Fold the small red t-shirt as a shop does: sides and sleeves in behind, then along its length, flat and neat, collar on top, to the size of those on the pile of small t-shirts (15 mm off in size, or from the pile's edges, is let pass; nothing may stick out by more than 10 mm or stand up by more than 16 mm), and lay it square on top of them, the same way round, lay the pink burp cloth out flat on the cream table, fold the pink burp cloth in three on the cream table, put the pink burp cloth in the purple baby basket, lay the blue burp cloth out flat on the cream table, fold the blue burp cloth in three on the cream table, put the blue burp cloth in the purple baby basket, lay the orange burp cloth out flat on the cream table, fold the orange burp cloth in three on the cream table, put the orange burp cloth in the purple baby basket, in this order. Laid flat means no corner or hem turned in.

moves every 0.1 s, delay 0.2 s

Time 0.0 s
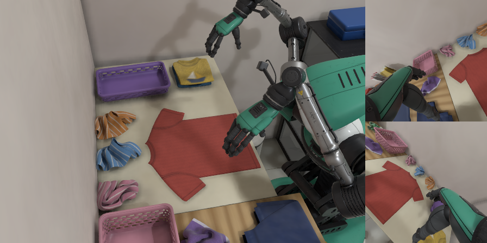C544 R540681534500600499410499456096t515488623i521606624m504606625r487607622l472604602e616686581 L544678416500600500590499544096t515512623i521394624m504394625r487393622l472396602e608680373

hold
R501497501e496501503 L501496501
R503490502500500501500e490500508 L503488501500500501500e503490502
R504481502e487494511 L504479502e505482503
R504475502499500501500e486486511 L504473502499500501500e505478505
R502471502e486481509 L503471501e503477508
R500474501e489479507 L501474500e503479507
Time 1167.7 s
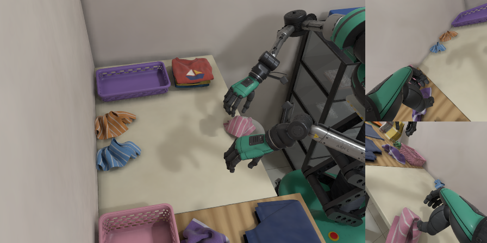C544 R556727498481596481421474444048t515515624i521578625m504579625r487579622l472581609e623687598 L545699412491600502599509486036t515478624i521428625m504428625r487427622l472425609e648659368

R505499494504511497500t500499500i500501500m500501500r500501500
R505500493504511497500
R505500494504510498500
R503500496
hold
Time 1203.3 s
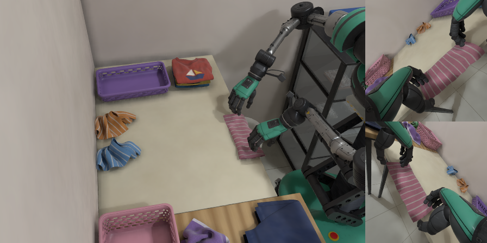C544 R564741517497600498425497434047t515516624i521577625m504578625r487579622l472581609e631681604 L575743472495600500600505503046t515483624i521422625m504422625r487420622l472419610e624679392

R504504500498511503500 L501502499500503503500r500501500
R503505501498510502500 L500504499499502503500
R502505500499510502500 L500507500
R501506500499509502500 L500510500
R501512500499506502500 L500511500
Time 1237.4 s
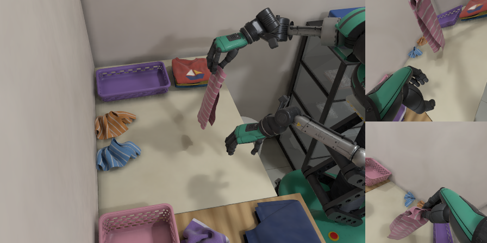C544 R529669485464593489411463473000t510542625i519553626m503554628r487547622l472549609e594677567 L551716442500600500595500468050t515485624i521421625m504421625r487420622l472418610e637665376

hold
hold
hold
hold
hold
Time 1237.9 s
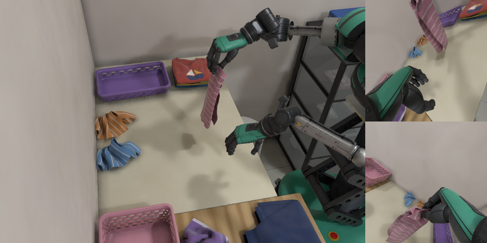C544 R529669485464593489411463473000t510542625i519553626m503554628r487547622l472549609e594677567 L551716442500600500595500468050t515485624i521421625m504421625r487420622l472418610e637665376

hold
hold
hold
hold
hold
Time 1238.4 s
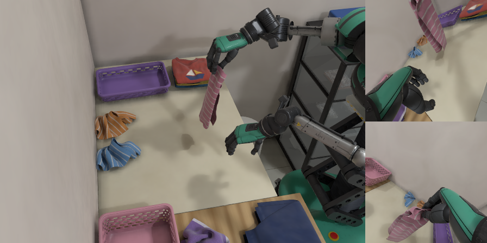C544 R529669485464593489411463473000t510542625i519553626m503554628r487547622l472549609e594677567 L551716442500600500595500468050t515485624i521421625m504421625r487420622l472418610e637665376

hold
hold
hold
hold
hold
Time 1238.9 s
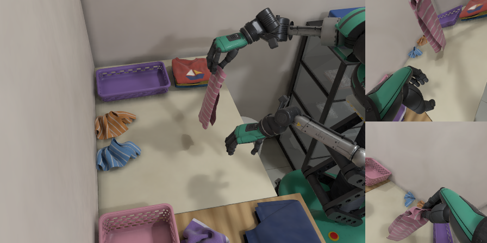C544 R529669485464593489411463473000t510542625i519553626m503554628r487547622l472549609e594677567 L551716442500600500595500468050t515485624i521421625m504421625r487420622l472418610e637665376

hold
hold
hold
hold
hold
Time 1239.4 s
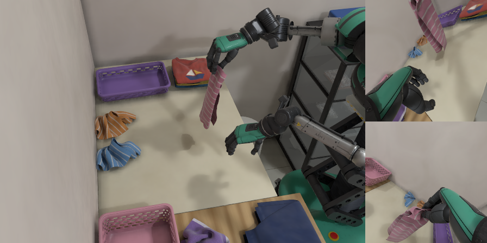C544 R529669485464593489411463473000t510542625i519553626m503554628r487547622l472549609e594677567 L551716442500600500595500468050t515485624i521421625m504421625r487420622l472418610e637665376

hold
hold
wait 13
B501500500
B504500500
B510500500
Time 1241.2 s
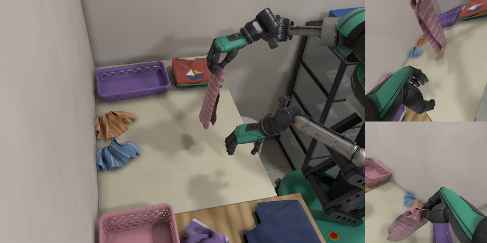C544 R529669485464593489411463473000t510542625i519553626m503554628r487547622l472549609e594677567 L551716442500600500595500468050t515485624i521421625m504421625r487420622l472418610e637665376

B516500500
B521501500
B526501500
B530501500
B533501500
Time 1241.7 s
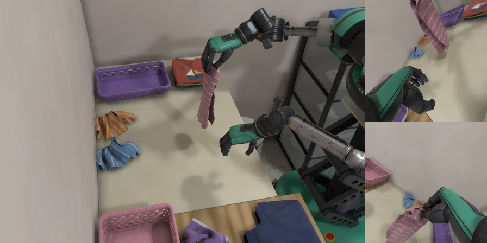C544 R523669483464593489411463473000t510542625i519553626m503554628r487547622l472549609e588677565 L546716440500600500595500468050t515485624i521421625m504421625r487420622l472418610e631665374

B535501500
B537501500
B537501500
B536501500
B534501500
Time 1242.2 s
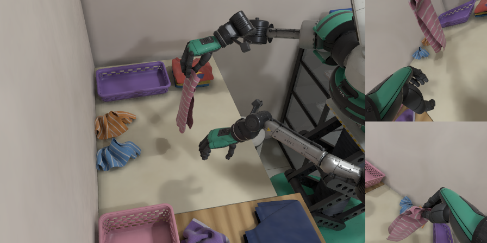C544 R506669479464593489411463473000t510542625i519553626m503554628r487547622l472549609e571677561 L528716436500600500595500468050t515485624i521421625m504421625r487420622l472418610e614665370

B531501500
B527500500
B523500500
B518500500
B512501499
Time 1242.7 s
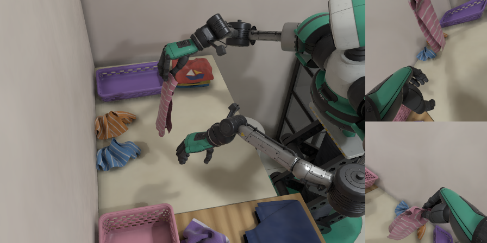C544 R489669475465593489411463473000t510542625i519553626m503554628r487547622l472549609e554677557 L511717432500600500595500468050t515485624i521421625m504421625r487420622l472418610e597665366

B506500500
hold
hold
hold
hold
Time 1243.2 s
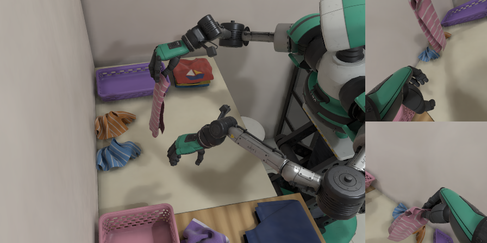C544 R484669474465593489411463473000t510542625i519553626m503554628r487547622l472549609e549677556 L506717431500600500595500468050t515485624i521421625m504421625r487420622l472418610e592665365

hold
hold
hold
hold
hold
